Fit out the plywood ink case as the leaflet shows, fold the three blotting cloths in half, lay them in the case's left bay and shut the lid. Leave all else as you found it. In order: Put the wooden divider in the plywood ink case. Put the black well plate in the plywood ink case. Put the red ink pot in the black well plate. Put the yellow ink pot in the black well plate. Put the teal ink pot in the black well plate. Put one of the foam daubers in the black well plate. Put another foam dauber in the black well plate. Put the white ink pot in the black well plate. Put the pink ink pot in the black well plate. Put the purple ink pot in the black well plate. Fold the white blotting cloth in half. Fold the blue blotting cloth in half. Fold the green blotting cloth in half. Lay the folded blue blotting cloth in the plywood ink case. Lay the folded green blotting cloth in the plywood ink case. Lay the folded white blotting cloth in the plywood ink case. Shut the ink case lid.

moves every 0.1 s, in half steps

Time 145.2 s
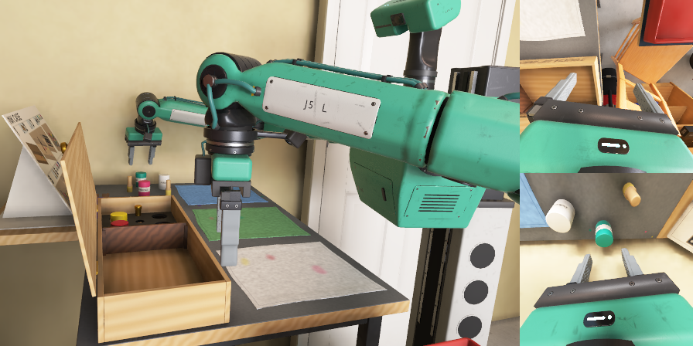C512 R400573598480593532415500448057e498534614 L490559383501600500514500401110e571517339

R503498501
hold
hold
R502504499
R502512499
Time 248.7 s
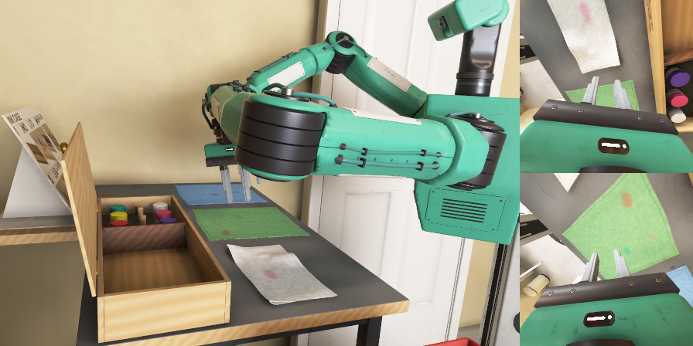C512 R498565509517598497403517516029e556473564 L491566466518598497403518515029e506518378

hold
hold
hold
R500498513500498500500e495516516 L502498514500498500500
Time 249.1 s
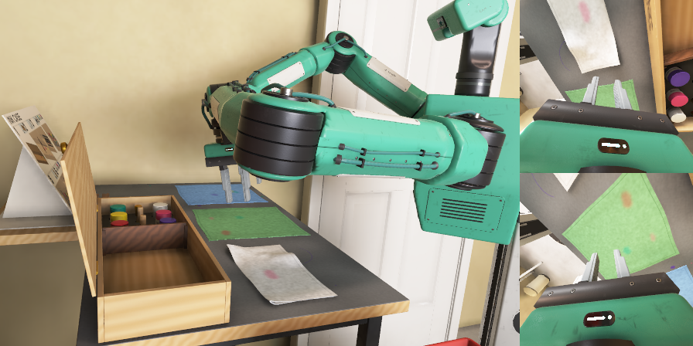C512 R498565509517598497403517515029e557473564 L491566466518598497403518515029e506518378

R494498527501496502503e493528536 L499498530501496502503
R486500547499494503500e492540553 L496498547499494503500
R483500558499492503500e496536554 L496498560499492504500
R480500567499490504500 L495498569499490504500
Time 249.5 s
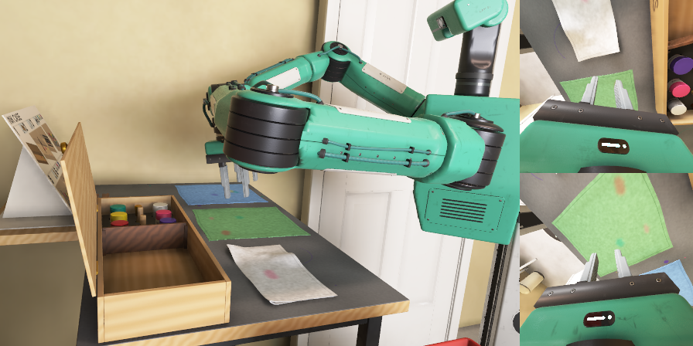C512 R494565519516599497402516510032e556479573 L489566476516599498402516510032e502517386

R477498573499488504500 L494498573499488504500
R478498574501488504500 L494498578499488504500
R477498577501488504500 L492498580501488504500
R477498577499488504500 L492498580501488504500
